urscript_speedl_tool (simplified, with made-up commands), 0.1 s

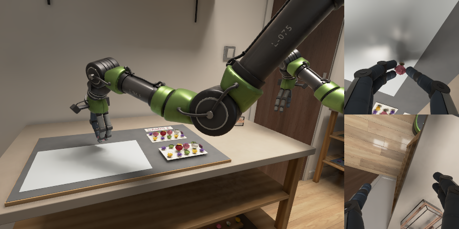R 556 214 953, 0 100 -1, -70 0 -71, 123, tips 0 -71 145, 12 70 146, -12 70 146. L -237 275 649, 3 100 3, -70 0 71, 17, tips 0 17 145, 12 -18 146, -12 -17 146. Base. Camera 337, 1 28 96, 100 -4 0

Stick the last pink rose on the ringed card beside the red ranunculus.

right: speedl(in_tool([0.000, 0.000, 0.000, 0.00, 0.00, 0.00]), a=5)
right: rq_move(4)
right: set_thumb([0.000, 0.000, 0.000])
right: set_index([0.000, 0.000, 0.000])
right: set_middle([0.000, 0.000, 0.000])
left: speedl(in_tool([0.005, 0.000, 0.001, 0.05, -0.70, -0.01]), a=5)
left: rq_move(250)
left: set_thumb([0.000, 0.000, 0.000])
left: set_index([0.000, 0.000, 0.000])
left: set_middle([0.000, 0.000, 0.000])
set_base([0.000, 0.000, 0.00])
